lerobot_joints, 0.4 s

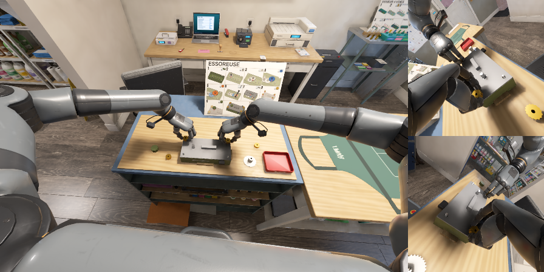R joints 69 56 -84 101 109 -42 -47, 530 -64 85, 1 -1 -100, -2 100 -1, 17, tips 18 29 123, 25 62 125, 6 63 124, -13 42 57. L joints 69 65 -86 101 120 -45 -62, 523 138 84, -1 0 -100, 4 100 0, 17, tips 17 -29 123, 25 -62 124, 6 -63 125, -13 -42 57. Torso joints 749. Base. Head 6 53. Camera 123 7 645, 60 6 -80, 10 -99 0
{"right_j1.pos": 69.4, "right_j2.pos": 55.9, "right_j3.pos": -84.1, "right_j4.pos": 100.7, "right_j5.pos": 108.6, "right_j6.pos": -41.7, "right_j7.pos": -46.8, "right_grip.pos": 18, "right_thumb_x.pos": 17.6, "right_thumb_y.pos": 29.1, "right_thumb_z.pos": 123.2, "right_index_x.pos": 24.9, "right_index_y.pos": 61.9, "right_index_z.pos": 124.6, "right_middle_x.pos": 5.6, "right_middle_y.pos": 63.1, "right_middle_z.pos": 124.4, "right_ring_x.pos": -13.4, "right_ring_y.pos": 41.6, "right_ring_z.pos": 56.6, "left_j1.pos": 69.4, "left_j2.pos": 64.8, "left_j3.pos": -86.0, "left_j4.pos": 100.7, "left_j5.pos": 120.2, "left_j6.pos": -44.5, "left_j7.pos": -61.7, "left_grip.pos": 18, "left_thumb_x.pos": 16.7, "left_thumb_y.pos": -28.9, "left_thumb_z.pos": 123.0, "left_index_x.pos": 24.9, "left_index_y.pos": -61.9, "left_index_z.pos": 124.4, "left_middle_x.pos": 5.6, "left_middle_y.pos": -63.2, "left_middle_z.pos": 124.9, "left_ring_x.pos": -13.5, "left_ring_y.pos": -41.8, "left_ring_z.pos": 56.8, "t1.pos": 748.7, "forward.pos": 0.0, "left.pos": 0.0, "turn_left.pos": 0.0, "pan.pos": 6.0, "tilt.pos": 53.1}

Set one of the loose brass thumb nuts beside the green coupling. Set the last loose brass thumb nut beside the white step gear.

{"right_j1.pos": 69.4, "right_j2.pos": 46.5, "right_j3.pos": -77.9, "right_j4.pos": 85.6, "right_j5.pos": 119.7, "right_j6.pos": -65.1, "right_j7.pos": -79.8, "right_grip.pos": 3, "right_thumb_x.pos": 17.9, "right_thumb_y.pos": 42.6, "right_thumb_z.pos": 119.6, "right_index_x.pos": 23.8, "right_index_y.pos": 52.9, "right_index_z.pos": 121.7, "right_middle_x.pos": 5.6, "right_middle_y.pos": 55.5, "right_middle_z.pos": 121.4, "right_ring_x.pos": -13.4, "right_ring_y.pos": 42.5, "right_ring_z.pos": 56.2, "left_j1.pos": 78.2, "left_j2.pos": 71.5, "left_j3.pos": -104.0, "left_j4.pos": 115.4, "left_j5.pos": 86.4, "left_j6.pos": -20.1, "left_j7.pos": -7.0, "left_grip.pos": 3, "left_thumb_x.pos": 18.2, "left_thumb_y.pos": -41.4, "left_thumb_z.pos": 119.9, "left_index_x.pos": 23.8, "left_index_y.pos": -53.6, "left_index_z.pos": 121.6, "left_middle_x.pos": 5.6, "left_middle_y.pos": -54.3, "left_middle_z.pos": 121.2, "left_ring_x.pos": -13.4, "left_ring_y.pos": -42.2, "left_ring_z.pos": 56.4, "t1.pos": 744.6, "forward.pos": 0.1, "left.pos": 0.0, "turn_left.pos": 0.0, "pan.pos": 6.0, "tilt.pos": 53.1}
